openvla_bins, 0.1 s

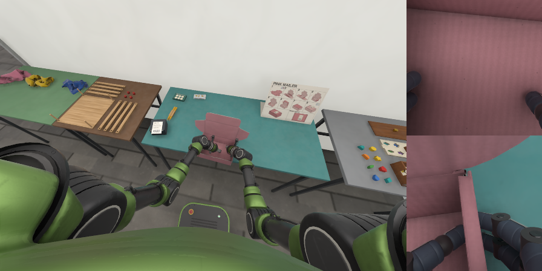R 232 95 1023, 27 -4 96, 93 25 -26, 3, tips 0 -13 141, 12 7 145, -12 7 146. L 64 108 1027, 7 25 97, 96 24 -13, 108, tips 0 62 145, 12 -61 147, -12 -65 145. Base. Camera 1748, 0 -53 -85

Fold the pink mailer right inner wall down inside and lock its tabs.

128 128 128 135 126 126 0 128 124 130 128 131 130 128 131 130 128 128 128 128 128 128 214 128 128 128 128 128 128 128 128 128 128 128 128
